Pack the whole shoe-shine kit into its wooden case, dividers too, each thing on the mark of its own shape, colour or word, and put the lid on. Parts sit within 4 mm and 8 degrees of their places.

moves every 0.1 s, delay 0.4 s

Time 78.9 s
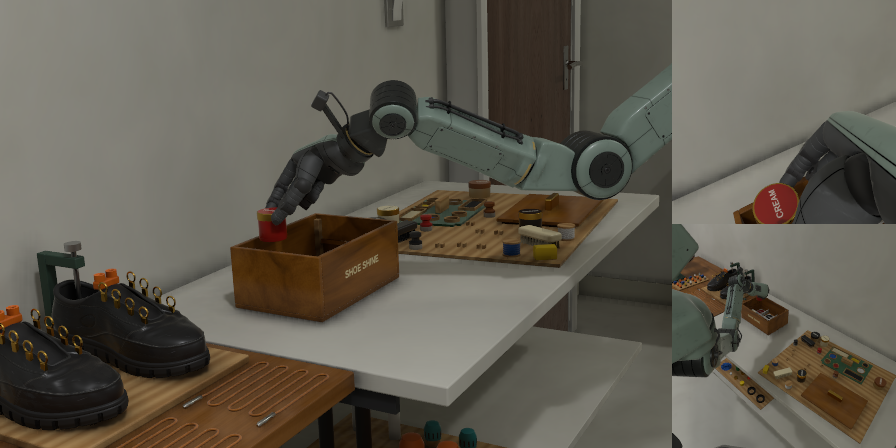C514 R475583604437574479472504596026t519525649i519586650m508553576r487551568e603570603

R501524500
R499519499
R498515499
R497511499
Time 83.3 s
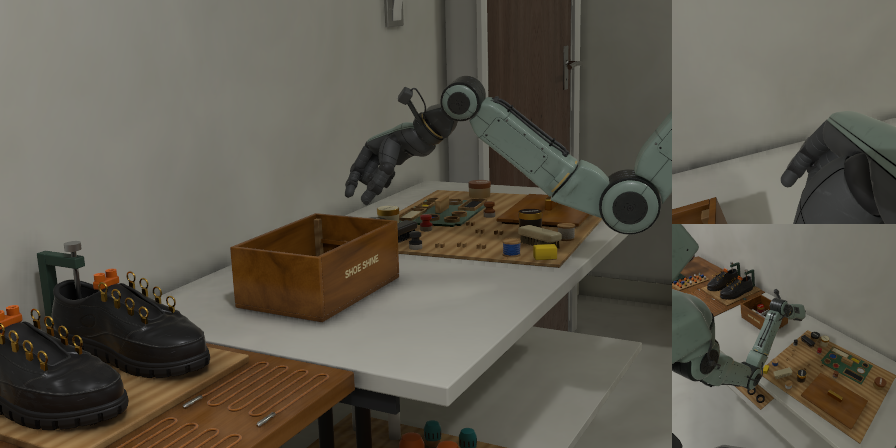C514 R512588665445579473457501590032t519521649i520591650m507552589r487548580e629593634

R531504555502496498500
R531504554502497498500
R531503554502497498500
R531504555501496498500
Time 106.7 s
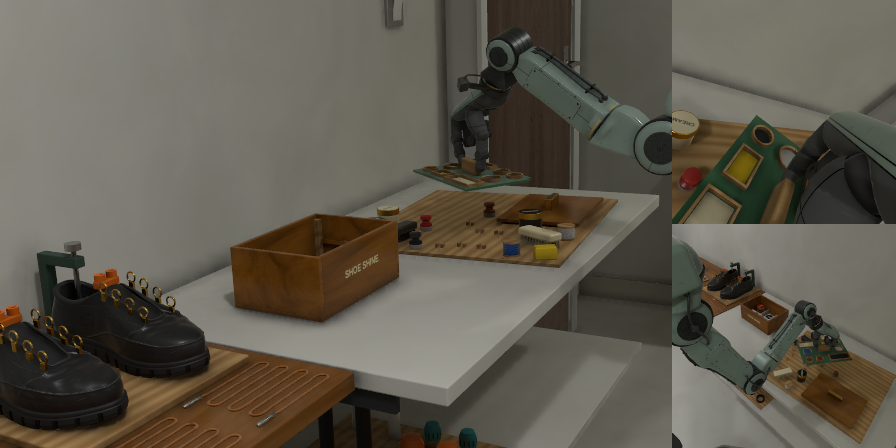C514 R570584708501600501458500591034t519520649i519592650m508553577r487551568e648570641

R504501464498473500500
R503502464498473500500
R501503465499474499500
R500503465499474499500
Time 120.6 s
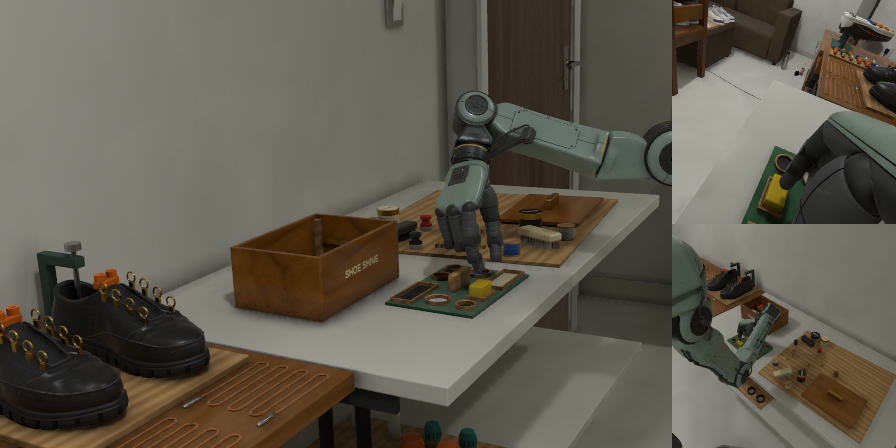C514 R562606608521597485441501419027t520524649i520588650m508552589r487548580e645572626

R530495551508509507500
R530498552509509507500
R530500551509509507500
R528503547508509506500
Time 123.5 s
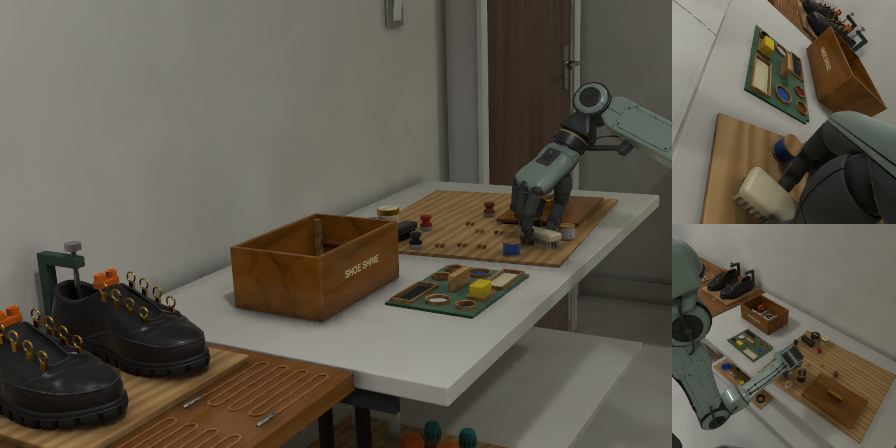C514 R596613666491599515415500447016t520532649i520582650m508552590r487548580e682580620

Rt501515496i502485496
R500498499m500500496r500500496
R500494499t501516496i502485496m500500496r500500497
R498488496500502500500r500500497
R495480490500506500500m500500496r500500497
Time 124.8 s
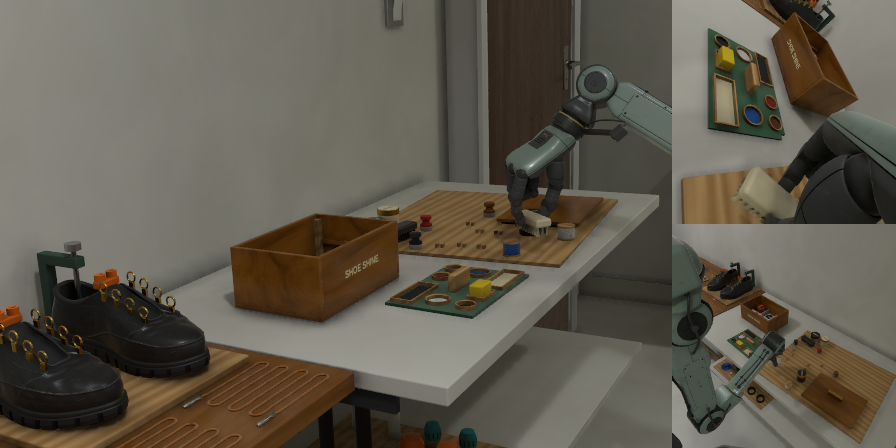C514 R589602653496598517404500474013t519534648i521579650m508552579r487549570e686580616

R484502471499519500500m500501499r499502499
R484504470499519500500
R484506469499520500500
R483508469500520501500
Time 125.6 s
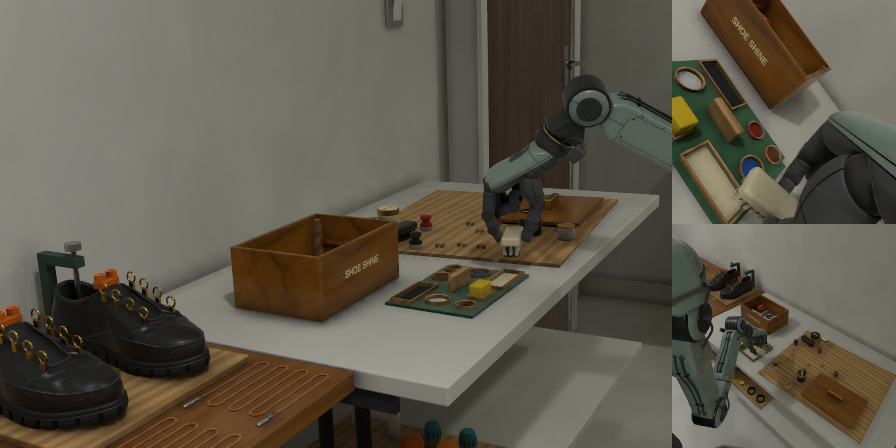C514 R575604627506599516405500532014t519534648i521579650m508554576r486552567e682580618

R499505498
R500501500
R500500500499500500500
hold
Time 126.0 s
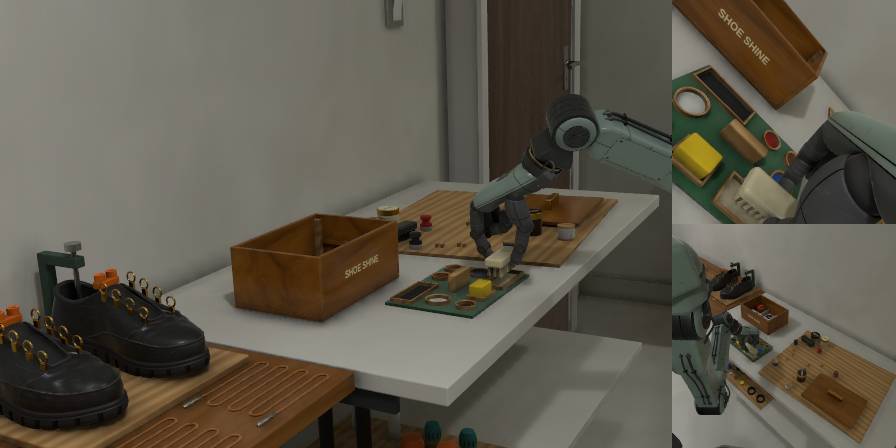C514 R569610616509598515415500553014t519534648i521579650m508554576r486552567e672579615

R500500500500501500500
R501501500501502500500
R501502500502502500500
R500504500
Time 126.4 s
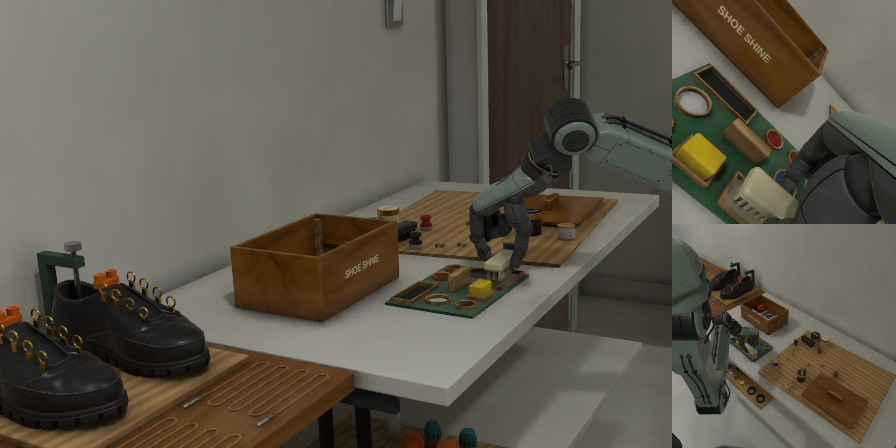C514 R569610616509599514416500554014t519534648i521579650m508554576r486552567e672579615

R500504500
R500505500
R500505500
R500505500
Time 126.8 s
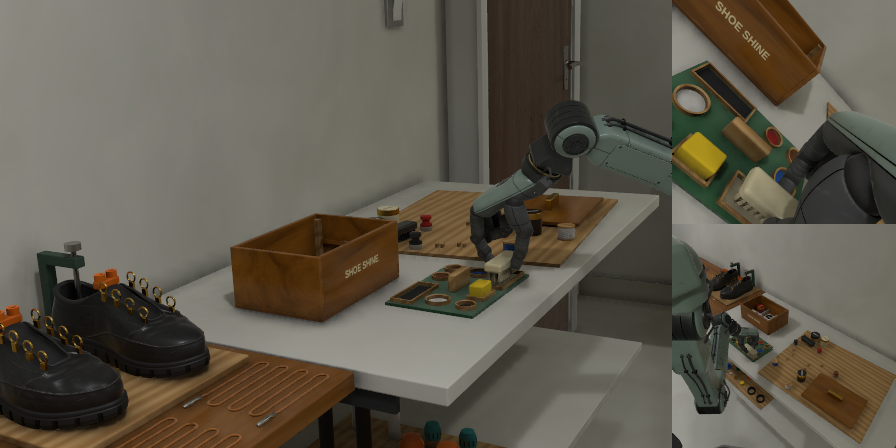C514 R570611616509598516417499556014t519534648i521579650m508554576r486552567e672579615

R500503500
R500501500
hold
hold
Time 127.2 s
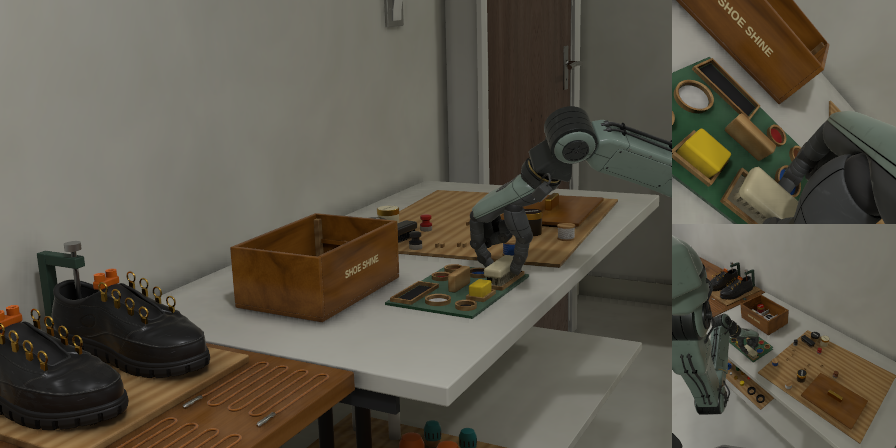C514 R569613616509598516417499556014t519534648i521579650m508554576r486552567e672579615

Rt502509498i501491498
Rt500502500i500498500
Rt500499500i500501500
hold
Rt500499500i500501500
Rt500499500
Rt500496500i499504500
Rt500495500i499505500m500499506r500498505
Ri499504500m500499507r501496508
Rm500500507r501497508
Rm500500503r500499507
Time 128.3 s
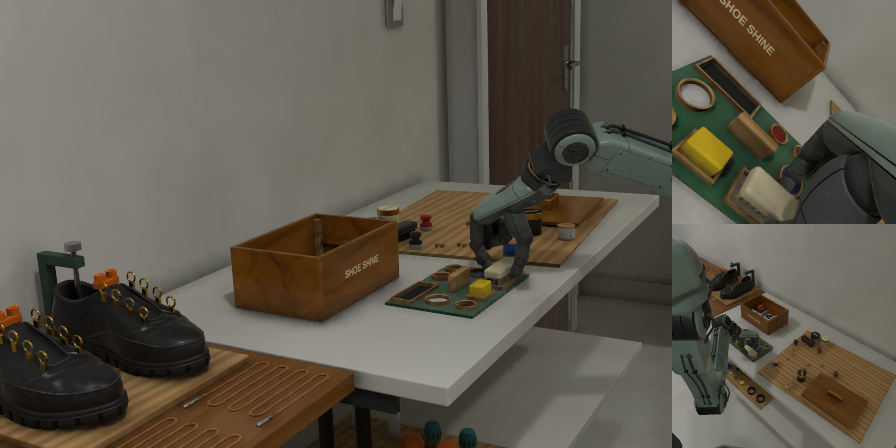C514 R569614616509598516417499556018t519531649i520582650m508554576r486552567e672579615

Rm500500503r500500505
R500499500
R500495500m500500503
R500489502m500500503r500500501
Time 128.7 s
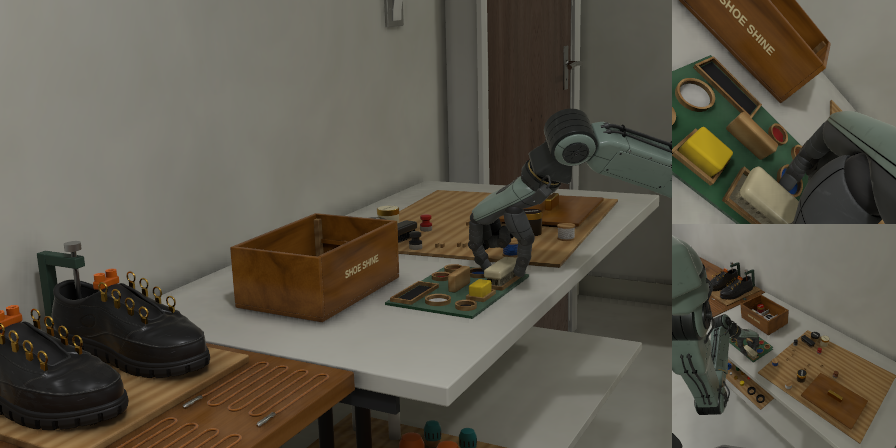C514 R569614616509598516417499556024t519527649i519586650m508553583r487549575e672579615

R502484506499499500500
R504481513498496500500m500500503
R507481524497491500500
R509483534496488501500m500500502
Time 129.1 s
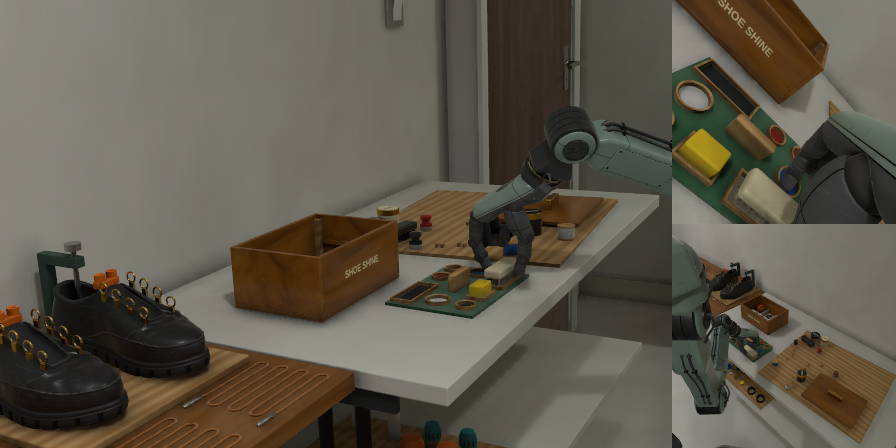C514 R569612616509598516417499556024t519527649i519586650m508553585r487549579e672579615

R510486537495487502500
R510490536495487502500m500500501
R510493534495488502500
R509495534496489501500
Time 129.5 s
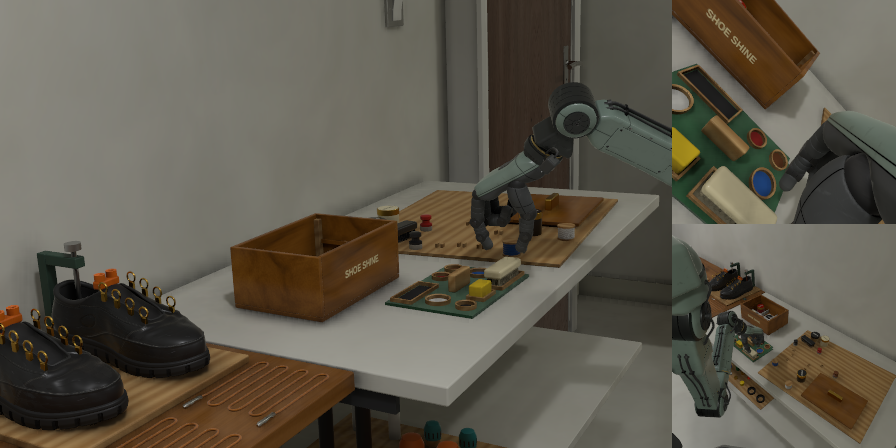C514 R572604624507599513412501548024t519527649i519586650m508552588r486549580e674579616

R509499534496489501500
R508503532496489502500
R507508527497490501500
R505511517498494500500
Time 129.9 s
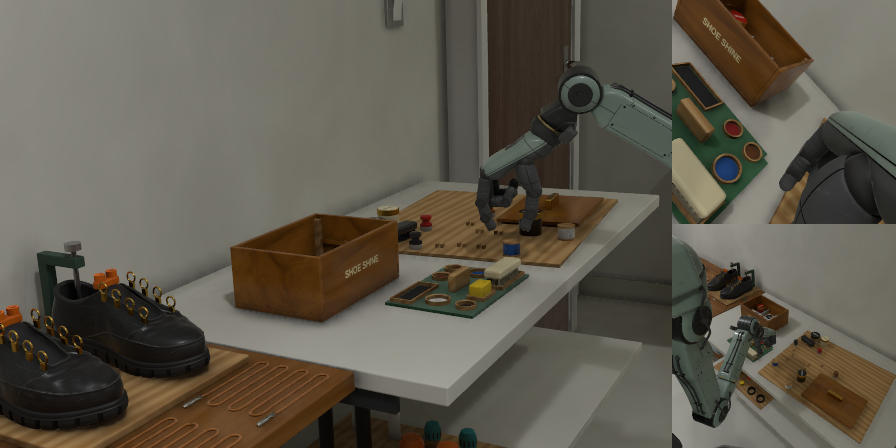C514 R576600639503600506404501530024t519527649i519586650m508552589r486549580e681580618

R502510508499498500500
R501505502
R500502500501500500500
R500500500
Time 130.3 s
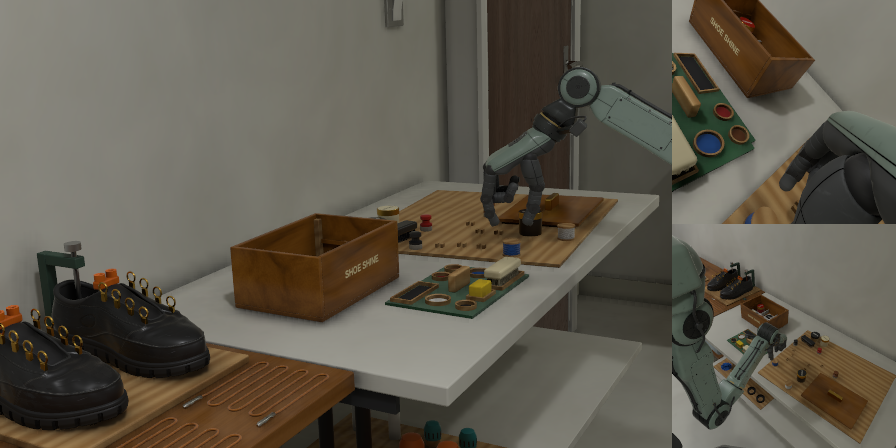C514 R580602652500600500401500514024t519527649i519586650m508552589r486549580e681580619

hold
R500503500t500498500i500501500
R500510499
R500515499
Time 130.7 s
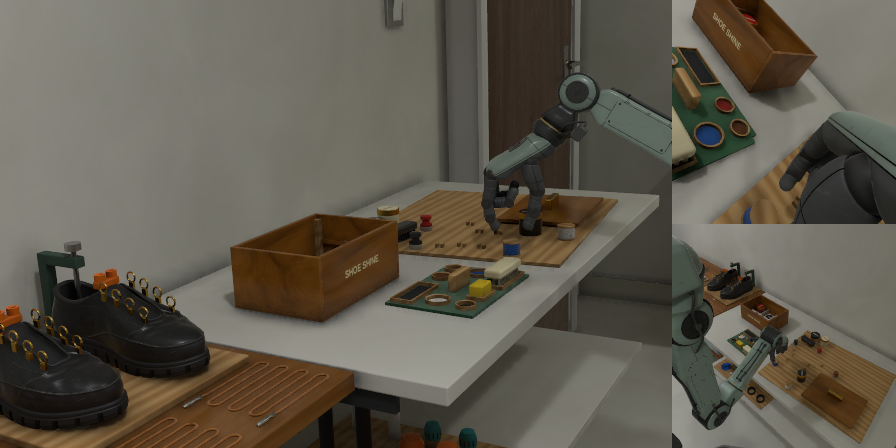C514 R580604653500600500401500513024t519527649i519586650m508552589r486549580e682580619

R500517500
R500516500
R500513500
R500508500
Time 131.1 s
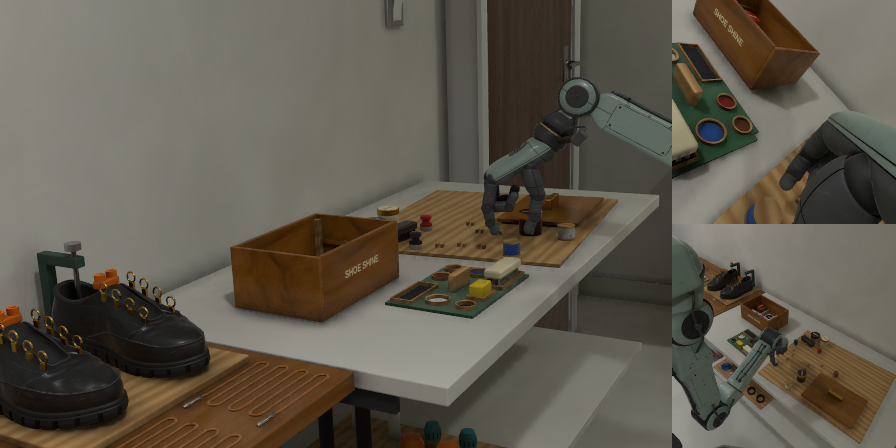C514 R580607653500600500401500513026t519525649i519587650m508552589r486549580e683580618

R500503500
hold
hold
Rt500502500i500496500
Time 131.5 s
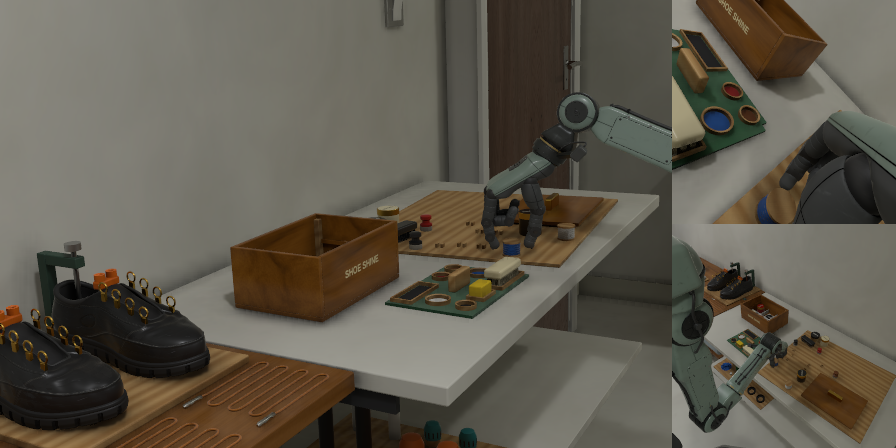C514 R580613653500600500401500513026t519525649i519587650m508552589r486549580e685580617

Rt501506500i501493500
Ri501493500
Rt500505500i501493500
Rt500504500i501493500
Rt499500500i500496500
Rt500504499i500495498r500500499
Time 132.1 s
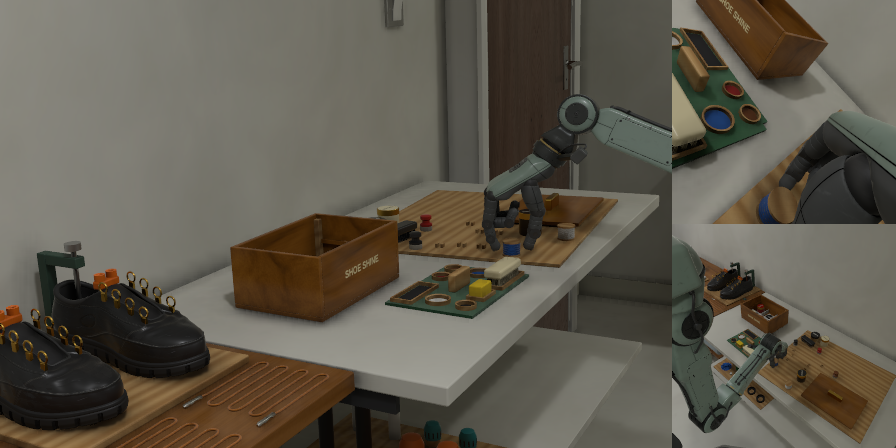C514 R580614653500600500401500513023t519527649i520584651m508552589r486549580e685580617

Rt501509498i501491497m500500497r500500497
Rt502514497i502488496m500500496r500500496
R500495500
R499490499500499500500i502488497m500500496r500500497
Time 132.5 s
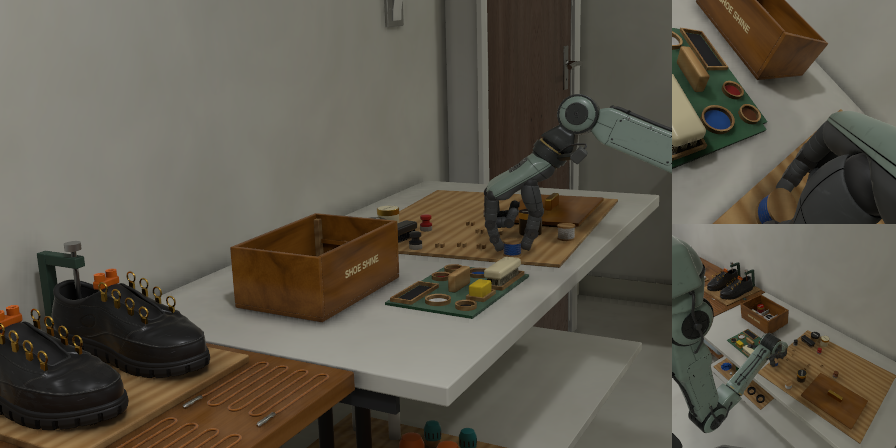C514 R580614653500600500401500513016t519530649i521579651m508552589r486549580e685580617

R495487493500496500500t501513497m500500496r500500497
R490487485500491500500m500500496r500500497
R484490477500487500500m500500496r500501497
R479494471499484500500m500500496r500501497
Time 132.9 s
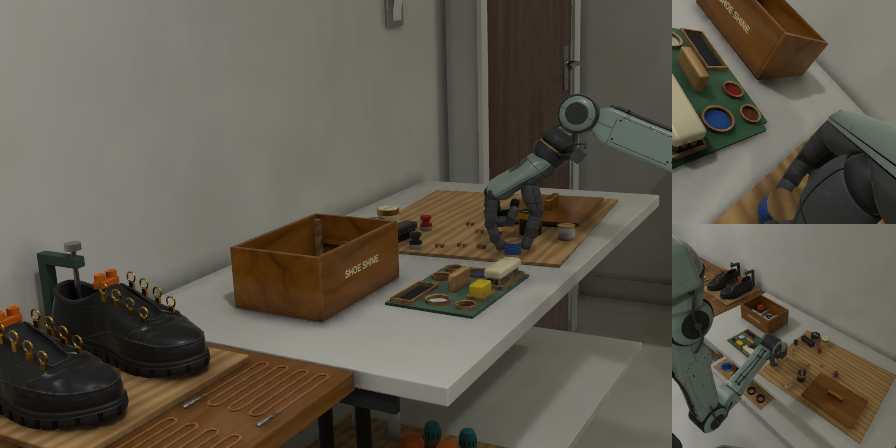C514 R580613653500600500401500513015t519531649i521577650m508553586r486549576e685580617

R477499469499482500500
R478501469500482500500t502513497m500500497r500501497
R479504470500483500500
R481506473499484500500m500501498r500501498
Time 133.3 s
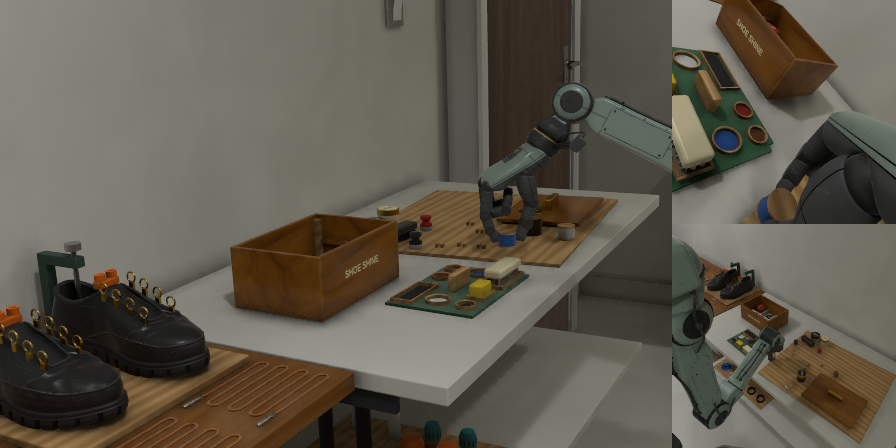C514 R576608647500600501400500501015t519532648i521578650m508553581r487549573e680580619

R486507480499488500500
R491507487499493501500m500501499r500501499
R496505494499497501500
hold
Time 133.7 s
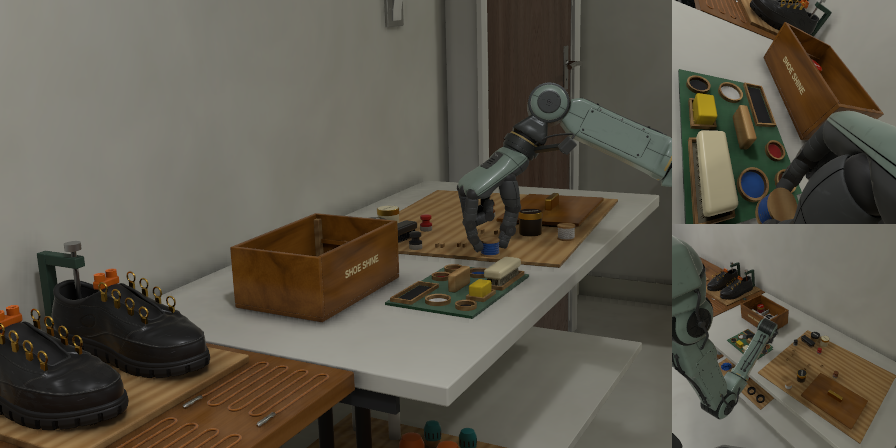C514 R566608633501600501403501474015t520532648i521578650m508553577r486550569e671579622

hold
R500501500500500500500
R499502500
R499503500
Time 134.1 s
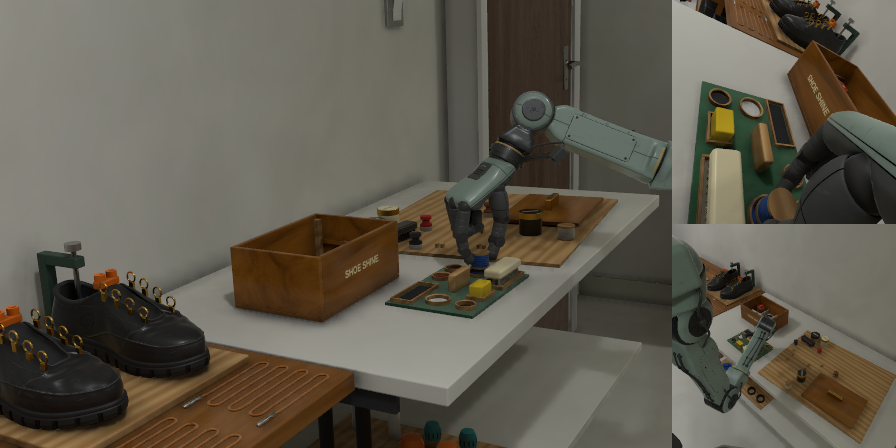C514 R561611627500600500408500462015t520532648i521578650m508554576r486551568e667578622

R499504500
R500505500
R500505500
R500505500
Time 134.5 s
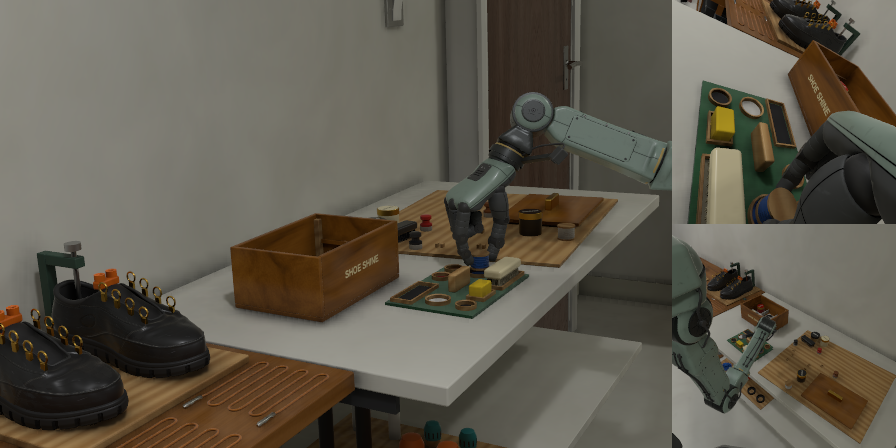C514 R561612627500600500408500462015t520532648i521578650m508554576r486552568e667578622

R500504500
hold
hold
Rt502510498i501491498
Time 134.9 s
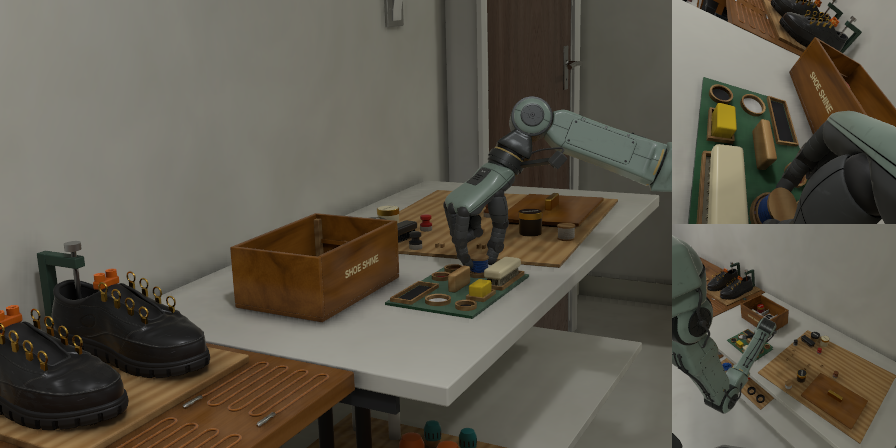C514 R561614627500600500408500462015t520532648i521578650m508554576r486552568e667578622

Rt500503499i500497499
Rt500499500i500501500
hold
Rt500499500
Rt500499500i500501500
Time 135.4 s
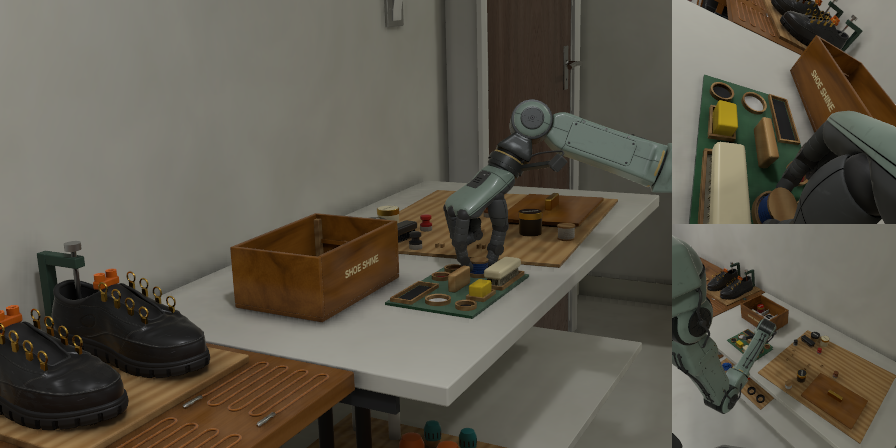C514 R561615627500600500408500462015t520532648i521578650m508554576r486552568e667578622

Rt500497500i500503500
Rt500495500i499507500m500499504r500499503
Rt500496500i499505500m500499507r500498507
Rt500499500m500500507r500497508
Rm500500507r500498508
R500496500m500500507
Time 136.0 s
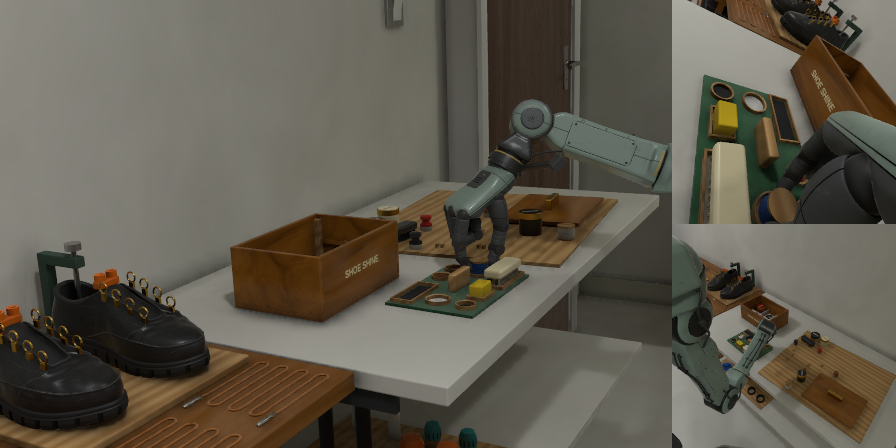C514 R561615627500600500408500462019t520529648i521581650m508554576r486552568e667578622

R500491501m500499505r500500503
R498485505m499500503r500500502
R494482511
R486481524m500500501
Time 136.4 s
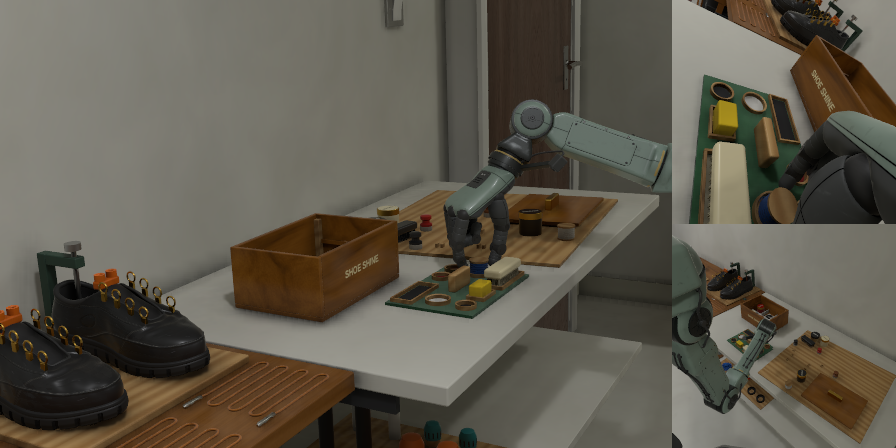C514 R561615627500600500408500462024t519526648i520586650m508553584r487548576e667578622

R479481537m500500501
R475484545
R473487549
R472490551
